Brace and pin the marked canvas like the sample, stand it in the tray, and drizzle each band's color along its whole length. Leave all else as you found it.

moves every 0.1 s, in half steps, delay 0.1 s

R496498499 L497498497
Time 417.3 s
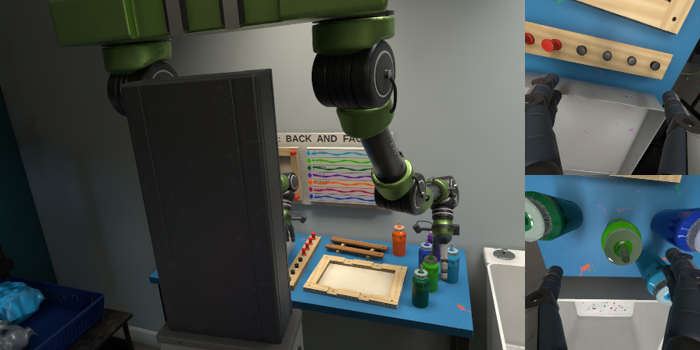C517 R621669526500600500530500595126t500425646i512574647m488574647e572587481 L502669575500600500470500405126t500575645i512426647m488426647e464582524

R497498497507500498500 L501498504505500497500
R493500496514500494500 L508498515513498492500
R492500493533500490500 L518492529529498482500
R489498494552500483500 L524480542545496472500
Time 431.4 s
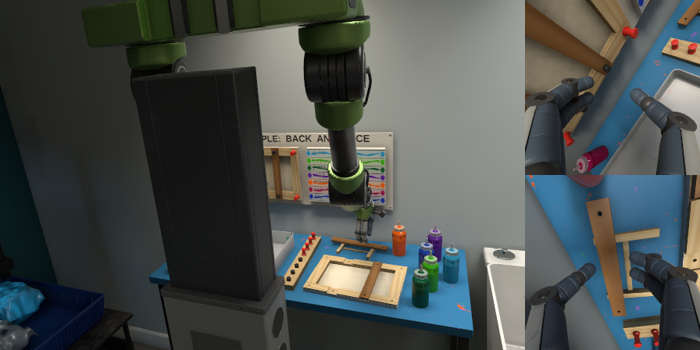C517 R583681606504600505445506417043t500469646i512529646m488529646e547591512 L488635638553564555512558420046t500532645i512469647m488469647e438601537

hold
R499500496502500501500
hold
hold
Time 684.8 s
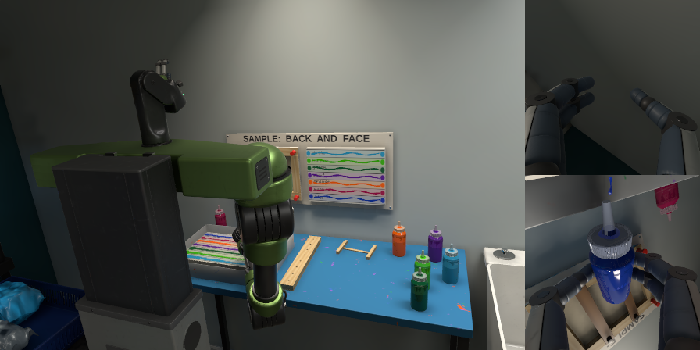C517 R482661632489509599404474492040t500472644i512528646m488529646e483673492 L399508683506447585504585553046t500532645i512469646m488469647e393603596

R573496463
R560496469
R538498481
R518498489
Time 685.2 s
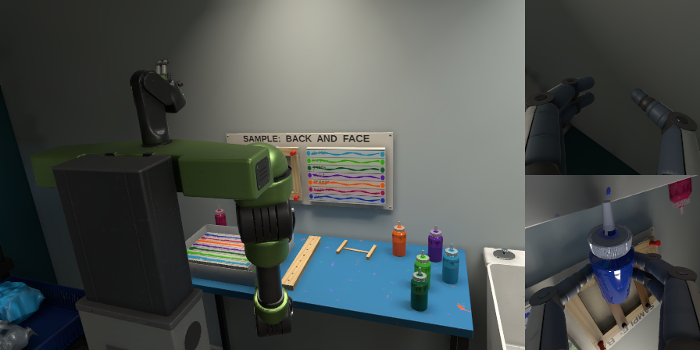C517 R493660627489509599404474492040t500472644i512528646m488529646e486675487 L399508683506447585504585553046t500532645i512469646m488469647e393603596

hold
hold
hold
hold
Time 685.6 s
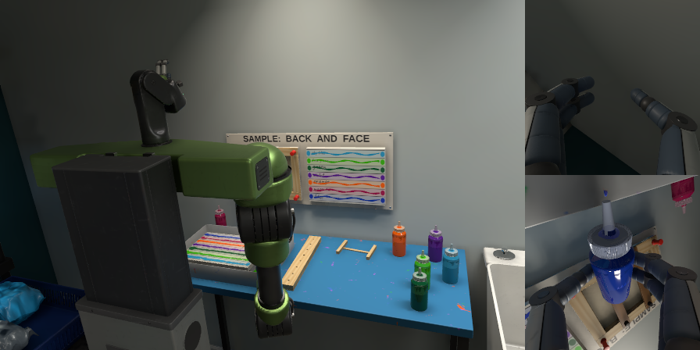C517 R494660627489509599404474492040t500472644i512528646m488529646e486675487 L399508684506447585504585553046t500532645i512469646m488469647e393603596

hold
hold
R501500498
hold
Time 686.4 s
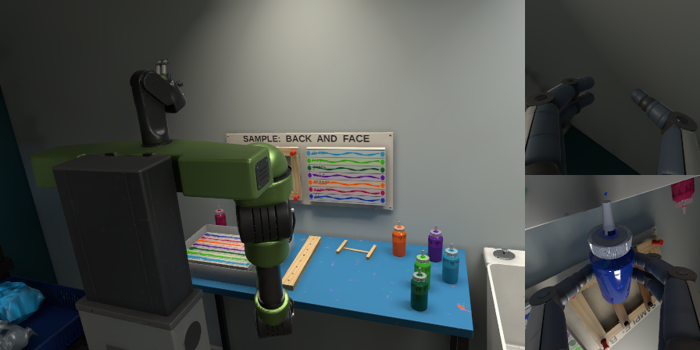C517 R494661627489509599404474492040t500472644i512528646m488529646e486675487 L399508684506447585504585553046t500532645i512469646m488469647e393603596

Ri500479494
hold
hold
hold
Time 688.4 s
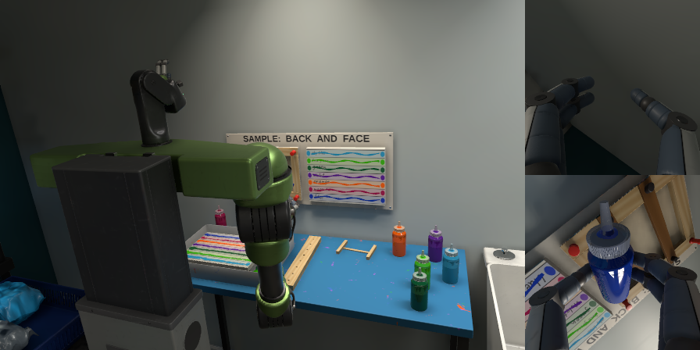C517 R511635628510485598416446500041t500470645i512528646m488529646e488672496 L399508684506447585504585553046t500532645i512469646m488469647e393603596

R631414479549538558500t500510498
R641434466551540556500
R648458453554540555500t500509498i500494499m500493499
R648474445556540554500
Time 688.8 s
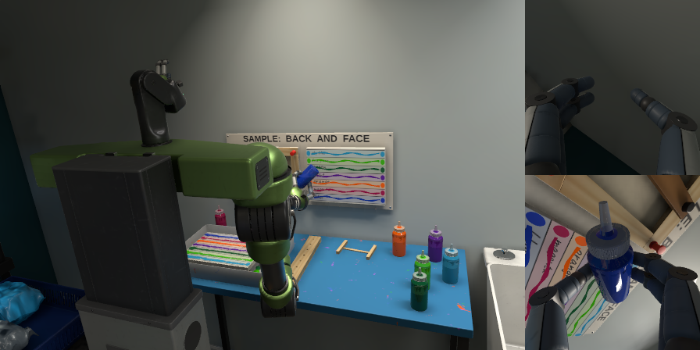C517 R534622624539466585438422497042t500470645i512528646m488529646e492669501 L399508684506447585504585553046t500532645i512469646m488469647e393603596

R649484437557538552500
R647490430558538548500
R643496422559538546500
R640502417561540545500
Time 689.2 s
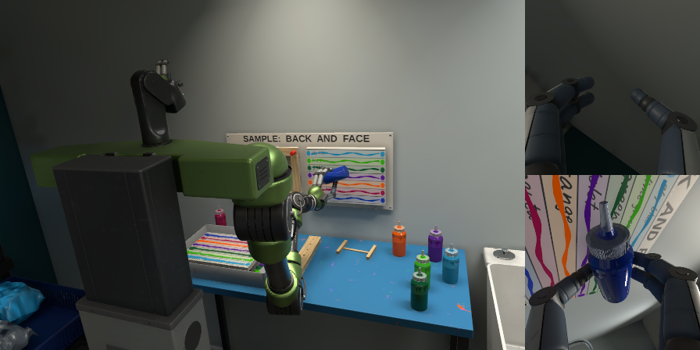C517 R559620613567457560460410480042t500470645i512528646m488529647e497669501 L399508683506447585504585553046t500532645i512469646m488469647e393603596

R636508411563540546500
R633514408564540544500
R628520403566540542500
R623526399567540540500
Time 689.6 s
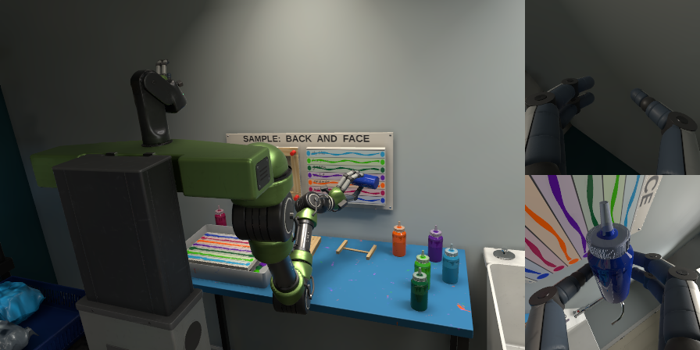C517 R582622597588461527475414455042t500470645i512529646m488529647e503668501 L399508683506447585503585553046t500532645i512469646m488469647e393603596

R620530396570542537500
R615538392572542536500
R608550392575544535500
R598564393577544533500
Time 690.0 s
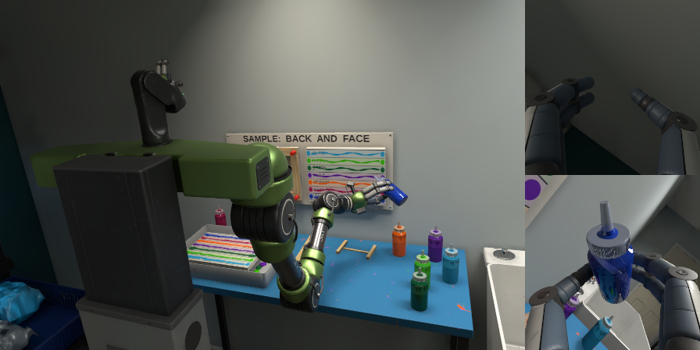C517 R602629579597478491478434428042t500470645i512529646m488529647e509666501 L399508683506447585503585553046t500532645i512469646m488469647e393603596

R582588402581544530500
R564610413579544528500
R547630425578544525500
R536638434575542522500
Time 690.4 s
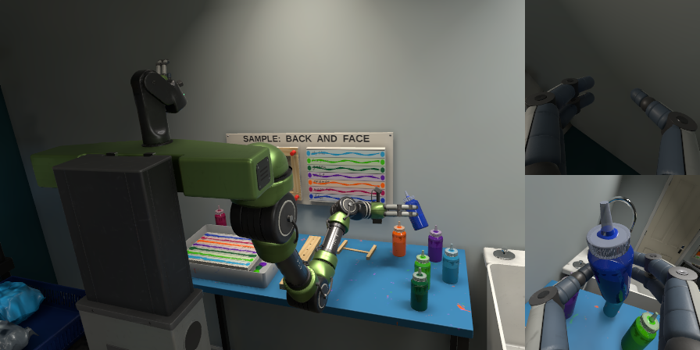C517 R615647563592505462466466412042t500470645i512529646m488529647e513666500 L399508683506447585503585553046t500532645i512469646m488469647e393603596

R527634442568538518500
R522624452558532515500
R515602467541522511500
R509580480525512506500
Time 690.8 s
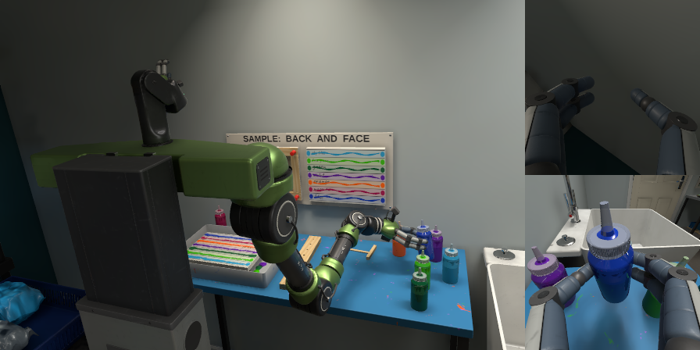C517 R619669554582529450450493414042t500470645i512529646m488529647e515667497 L399508683506447585503585553046t500532645i512469646m488469647e393603596

R503562490
R500548494
R499530497
hold
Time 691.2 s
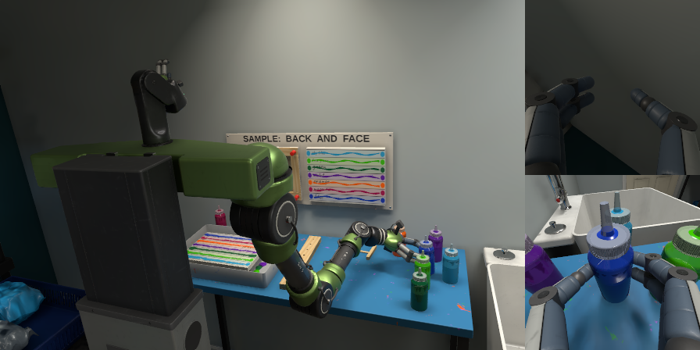C517 R619678553581532450448497414042t500470645i512529646m488529647e515667496 L399508683506447585503585553046t500532645i512469646m488469647e393603596

hold
hold
hold
hold
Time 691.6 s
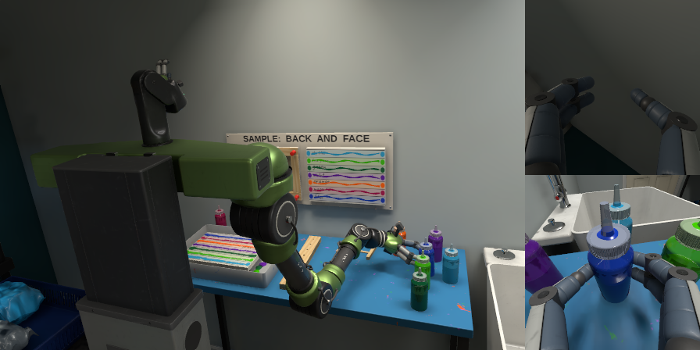C517 R619679553581532450448497414042t500470645i512529646m488529647e515667496 L399508683506447585503585553046t500532645i512469646m488469647e393603596

hold
R496498499
hold
hold
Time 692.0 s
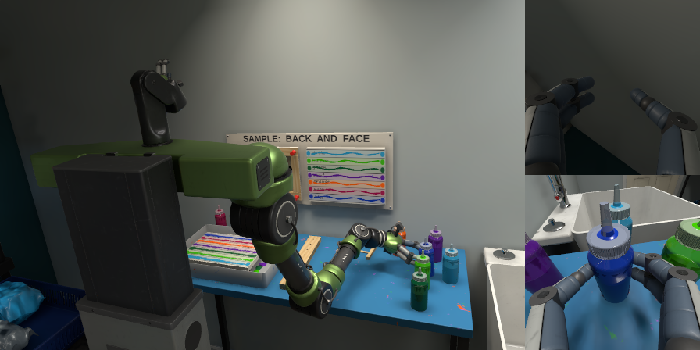C517 R619679554581532450448497414042t500470645i512529646m488529647e514667496 L399508683506447585503585553046t500532645i512469646m488469647e393603596

hold
hold
Rt500504499i500497499m500496499
Rt500501500i500499500m500499500
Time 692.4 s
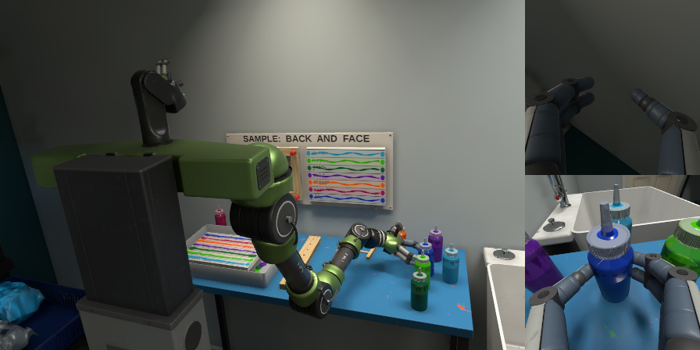C517 R619679554581532450448497414042t500470645i512529646m488529647e514667496 L399508683506447585503585553046t500532645i512469646m488469647e393603596

Rt500498500i500502500m500502500
Rt500497500i500503500m500503500
Rt500496500i500504500m500504500
Rt500492500i500508500m500508500
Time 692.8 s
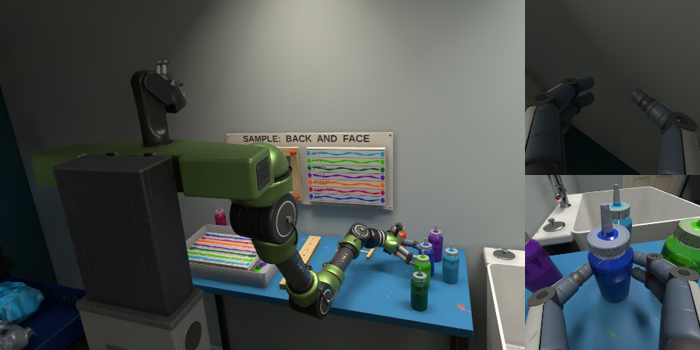C517 R619679554581532450448497414048t500467645i512532646m488532647e514667496 L399508683506447585503585553046t500532645i512469646m488469647e393603596

Rt500491500i500509500m500509500
hold
hold
hold
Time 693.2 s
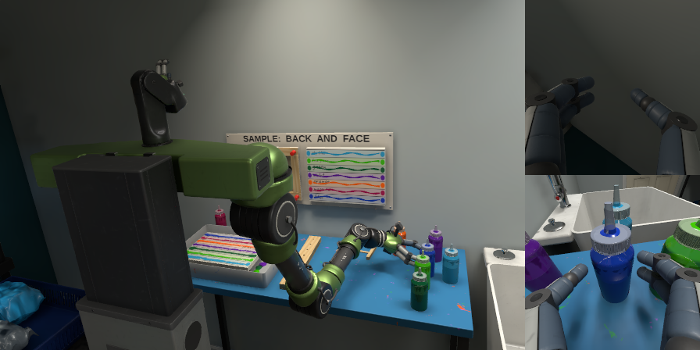C517 R619679554581532450448497414065t500458645i512540646m488540647e514667496 L399508683506447585503585553046t500532645i512469646m488469647e393603596

R493496502
R482492509
R461482523
R435468538
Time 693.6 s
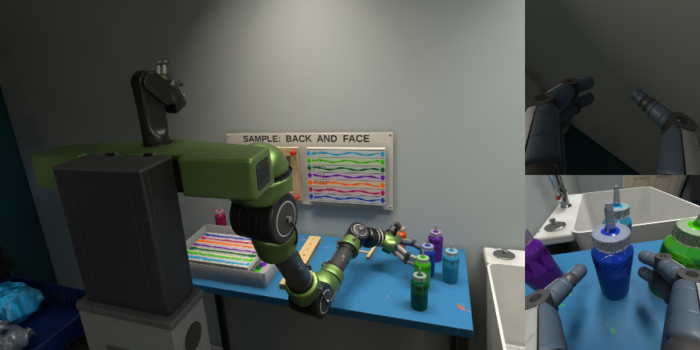C517 R617678555580532450448497414066t500458645i512540646m488541647e514667497 L399508683506447585503585553046t500532645i512469646m488469647e393603596

R419448548
R422424546
R438418537
R458428524
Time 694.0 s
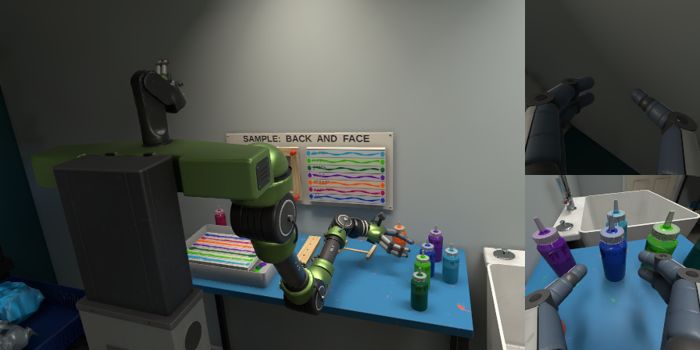C517 R604667563581532451449497414066t500458645i512540646m488541647e510667501 L399508683506447585504585553046t500532645i512469646m488469647e393603596

R475452513
hold
hold
hold
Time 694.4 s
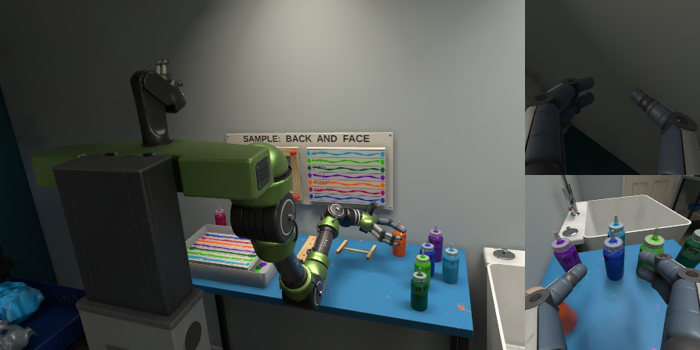C517 R601661565581532450449497414066t500458645i512540646m488541647e509666503 L399508683506447585503585553046t500532645i512469646m488469647e393603596

hold
hold
hold
R501500496
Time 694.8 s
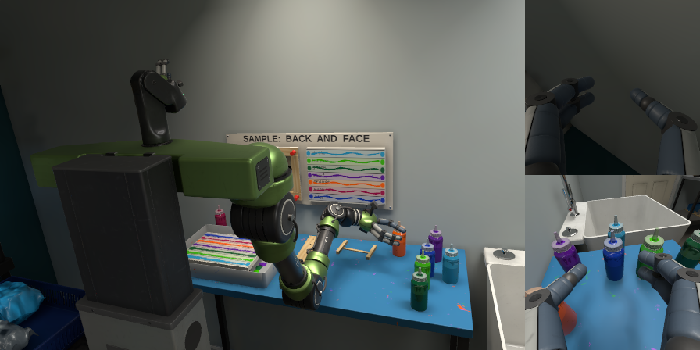C517 R601661565581532450448497414066t500458645i512540646m488541647e509666503 L399508683506447585503585553046t500532645i512469646m488469647e393603596

hold
hold
hold
hold
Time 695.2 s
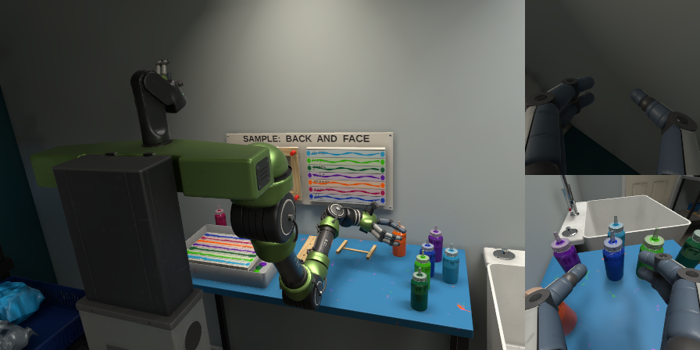C517 R601662565581532450448497414066t500458645i512540646m488541647e509666503 L399508683506447585503585553046t500532645i512469646m488469647e393603596

hold
hold
hold
hold
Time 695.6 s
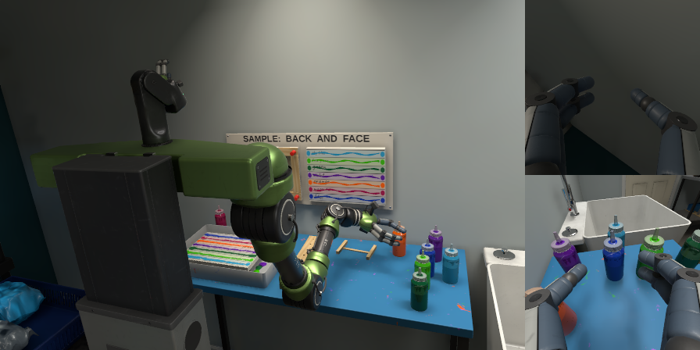C517 R601662565581532450448497414066t500458645i512540646m488541647e509666503 L399508683506447585503585553046t500532645i512469646m488469647e393603596

hold
hold
hold
hold
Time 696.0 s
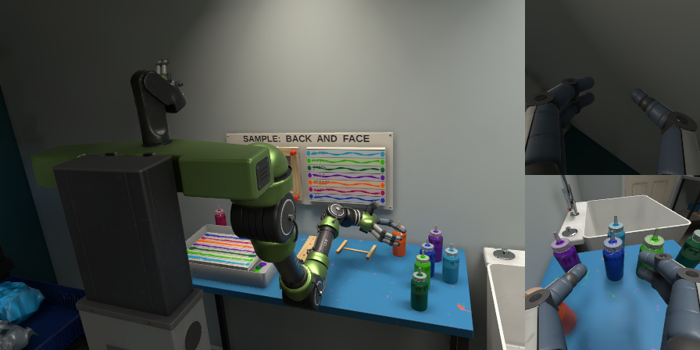C517 R601662565581532450448497414066t500458645i512540646m488541647e509666503 L399508683506447585503585553046t500532645i512469646m488469647e393603596

hold
hold
hold
hold
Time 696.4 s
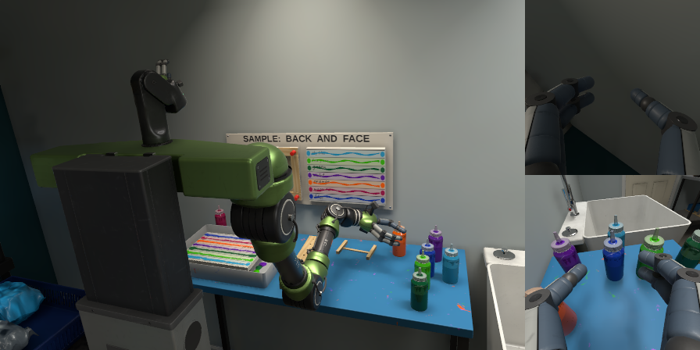C517 R601662565581532450448497414066t500458645i512540646m488541647e509666503 L399508683506447585503585553046t500532645i512469646m488469647e393603596

done
